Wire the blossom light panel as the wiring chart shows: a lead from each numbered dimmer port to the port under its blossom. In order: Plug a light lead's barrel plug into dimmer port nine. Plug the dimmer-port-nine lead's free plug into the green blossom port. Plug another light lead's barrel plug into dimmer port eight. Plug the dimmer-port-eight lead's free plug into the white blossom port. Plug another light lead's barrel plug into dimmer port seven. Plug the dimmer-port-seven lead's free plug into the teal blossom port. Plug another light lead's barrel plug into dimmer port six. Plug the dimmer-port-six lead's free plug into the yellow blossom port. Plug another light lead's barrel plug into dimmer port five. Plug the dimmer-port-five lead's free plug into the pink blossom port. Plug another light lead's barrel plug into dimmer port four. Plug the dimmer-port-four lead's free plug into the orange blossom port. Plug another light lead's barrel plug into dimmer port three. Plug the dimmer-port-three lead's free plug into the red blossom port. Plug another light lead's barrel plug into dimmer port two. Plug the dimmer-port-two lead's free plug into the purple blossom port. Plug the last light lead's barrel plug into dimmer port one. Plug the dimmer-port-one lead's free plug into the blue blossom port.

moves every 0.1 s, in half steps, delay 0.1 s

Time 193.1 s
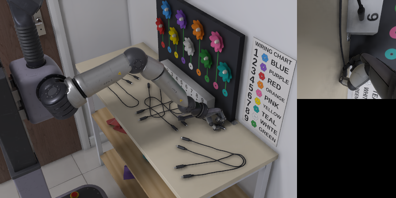C538 R558757522550577461566494575002t514528590i515548591m505536556r491534550e476666512

R498464500e495472493
R498444500500498500500t501507497i501493497m500501498r500501498
R489432506498492502500t501504498i501495498
R478430513495482505500
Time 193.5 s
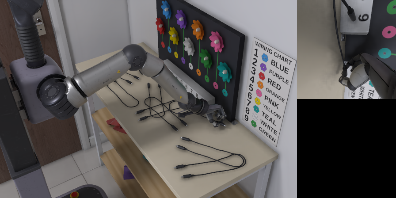C538 R558750523550577462565495576002t514527590i515548592m505537553r491536547e474659510

R459442526489464508500r500501499
R441456540485448510500
R430468548481438511500t501506497i501495497
R424472551479434509500t501507497i501494497
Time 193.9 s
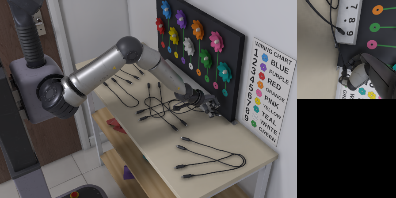C538 R549742528555577469543504590003t514527590i516547592m505537553r491537547e472649502

R422476553477432507500t501508497i501492496
R420476553476430505500t501509496i501492495
R420476553476430503500t501510495i501491494
R422476551476430501500i502490494
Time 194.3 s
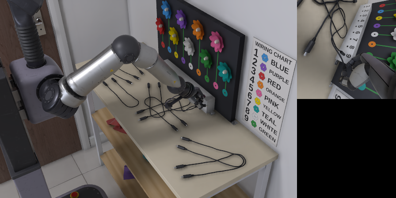C538 R536738538563576483504519598002t514527590i515547592m505537553r491537547e471643492

R422476551475430497500t502511495
R424476551477432495500
R442482550481442494500
R466486547485452496500
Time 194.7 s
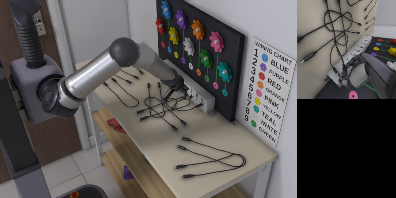C538 R524734547568573499466533588002t515527590i515547592m505537553r491537547e470642485

R500492542490468497500
R523498537494482499500
R532500530
R529502522
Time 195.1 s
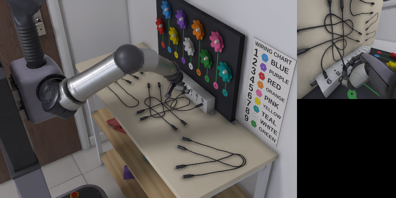C538 R526733554569572506454537581002t515527590i515547592m505537553r491537547e474648484

R518500514
Rt501507496i501493496
Rt501505498i501496498
hold
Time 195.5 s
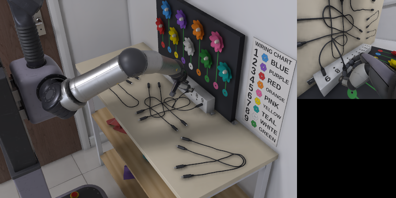C538 R529734555569572506454537581003t515527590i515547592m505537553r491537547e476650485

hold
Rt500505498
hold
hold
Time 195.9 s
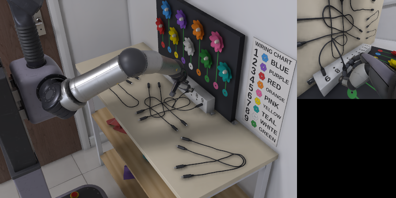C538 R529734555569572506454537581002t514527590i516547592m505537553r491537547e476650485

hold
hold
R507492509
R520486515498500500500
R536478525498500502500
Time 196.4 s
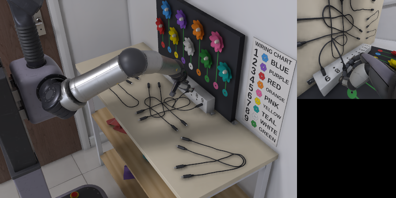C538 R529733556569572506454537581002t514527590i516547592m505537553r491537547e476651486

R544474528497502504500
R544474530497502504500t501505498i500495497
R538478527t501506497i500494496
R527484521t501507497i501493496
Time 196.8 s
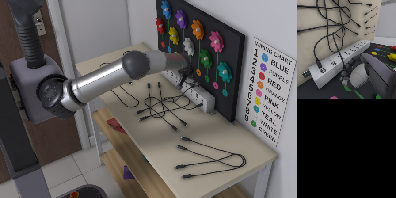C538 R537729561567574504454538580002t514527590i515548592m505537553r491537547e478656490

R520490513t501506497i501494497
R513494510t501505498i501495498
R509498509500500500500
R507498507
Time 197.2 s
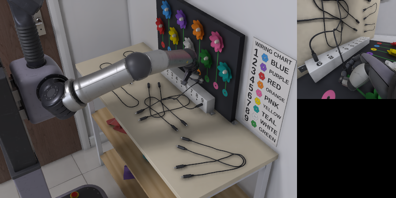C538 R541728563567574504454538580002t514527590i515548592m505537553r491537547e479659492

R507498505
R505498505
R505496505
R503498504
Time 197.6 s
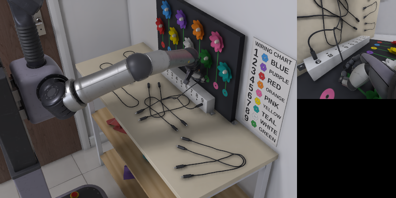C538 R542728564567575504454538580002t514527590i515547592m505537553r491537547e480660493

hold
R500498502
Ri501495497
Rt500506497i501494496
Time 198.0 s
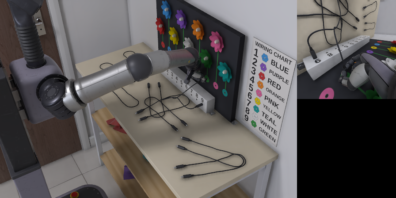C538 R543728564567574504454538580002t515527590i515547592m505537553r491537547e480661494

Rt500507497i501493496
Rt500509496i501492495
Rt501511495i502489494r500500501
Rt502517490i504484489
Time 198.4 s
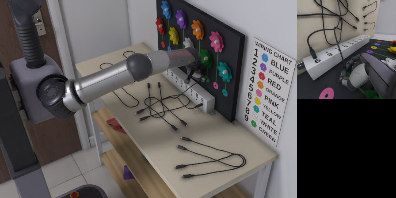C538 R543728564567574504454538580002t515527590i515547592m505537553r491537547e480661494

R500496502t502519489i504482487
R502496502t501515492i502486491
R504496503t502516491i503485490r500500499
R508496503t502518490i504484489
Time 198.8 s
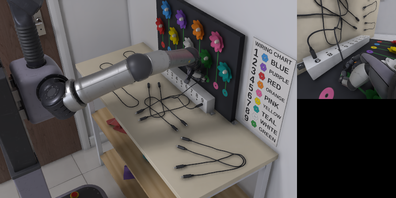C538 R543728564566575504454538580002t515527590i515547592m505537553r491537547e480661494

R510496501t502519488i504482487
R512496500
R514498500
R514500502
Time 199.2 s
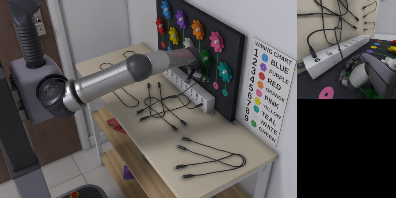C538 R544728564566575504453537580002t515528590i516547592m505537553r491537546e480662494

R515500506
R515498508
R515496510
R517494510
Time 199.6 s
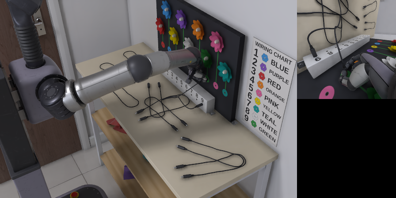C538 R545728565566575504453538580002t515528590i516548592m505537553r491537546e480663496

R515494508
R515494504
R514494502
R514496502
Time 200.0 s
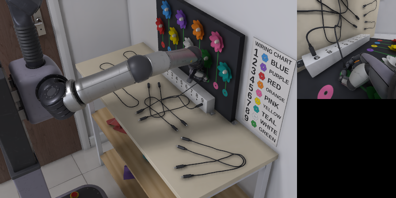C538 R545728565566575504453538580002t516528589i516548592m505537553r491537546e480664496

hold
hold
Rt500518490i504481485
hold
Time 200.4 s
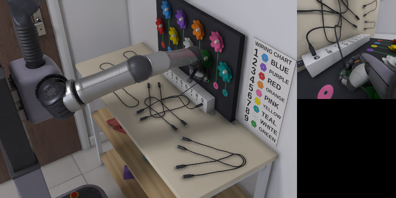C538 R545728565566575504453538580002t516528589i516548592m505537553r491537546e480664496

hold
R506498503
R498498502
R494498501
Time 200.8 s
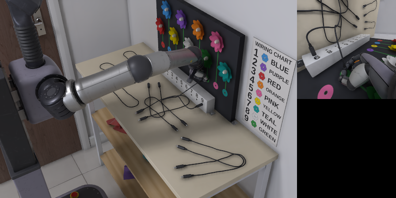C538 R545728565566575504453538580002t516528590i516548592m505537553r491537546e480663496

R492498501
hold
Rt500516491i504482486
Rt499512494i503486490m500501499
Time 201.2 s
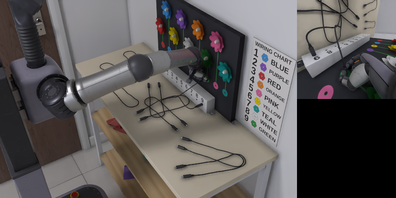C538 R545728565567575504454537580002t515528590i516547592m505538552r491537546e480662495

Rt499508496i502490493
R496496501
R496496501t499508496
Rt500509495i502490493
Rt499509496i501491494
Rt500511495i502489492m500500501
Rt500509496i502491494
Rt500503499i501497498m500499500
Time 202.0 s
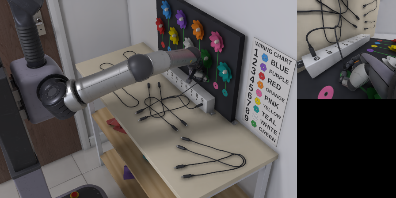C538 R545728565567575504454538580003t514527590i516547592m505538552r491537546e480662495

Rt500499500i499501500m500500499
Rt500497500i499502500
Rt500496500i499503500
Rt500495500i499504500
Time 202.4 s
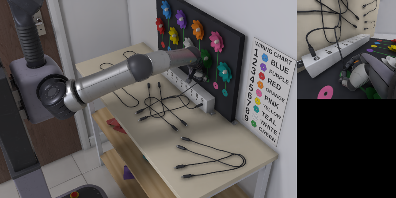C538 R545728565567574504454538580006t514525590i515549592m505538552r491537546e480662495

Rt500496500i499508500m500499504r500499504
Rt500498500m500498506r500497505
Rm500499505r500498506
Rm500500505r500499505
